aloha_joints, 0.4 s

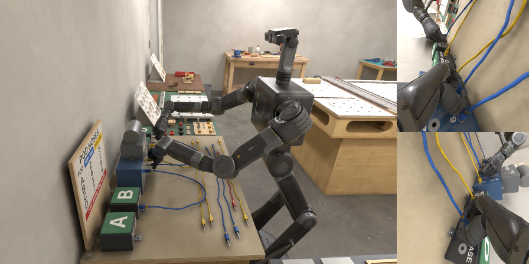R joints 42 39 -26 53 90 -70 -118, 581 -357 34, 51 3 -86, -5 100 1, 3, tips 18 34 106, 18 58 107, 7 45 62, -10 43 56, -22 42 51. L joints 49 5 -48 60 59 -55 -70, 580 -49 33, 43 -3 -90, 5 100 0, 3, tips 18 -34 106, 18 -58 107, 6 -46 62, -10 -44 56, -22 -42 51. Torso joints 384. Base. Camera 483 1093 784, -10 -90 -43, -99 9 5
[0.853, 0.083, -0.842, 1.051, 1.027, -0.965, -1.229, 0.03, 0.018, -0.034, 0.106, 0.018, -0.058, 0.107, 0.006, -0.046, 0.062, -0.010, -0.044, 0.056, -0.022, -0.042, 0.051, 0.738, 0.674, -0.461, 0.925, 1.568, -1.226, -2.053, 0.03, 0.018, 0.034, 0.106, 0.018, 0.058, 0.107, 0.007, 0.045, 0.062, -0.010, 0.043, 0.056, -0.022, 0.042, 0.051, 0.384, 0.000, 0.000, 0.000]

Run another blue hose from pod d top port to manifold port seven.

[0.795, 0.116, -0.860, 1.140, 0.910, -0.814, -1.243, 0.00, 0.019, -0.046, 0.100, 0.021, -0.045, 0.100, 0.006, -0.046, 0.062, -0.010, -0.044, 0.055, -0.022, -0.042, 0.051, 0.660, 0.673, -0.397, 0.984, 1.592, -1.111, -2.154, 0.00, 0.018, 0.047, 0.099, 0.021, 0.044, 0.098, 0.007, 0.045, 0.062, -0.010, 0.043, 0.056, -0.021, 0.042, 0.051, 0.385, 0.000, 0.000, -0.001]
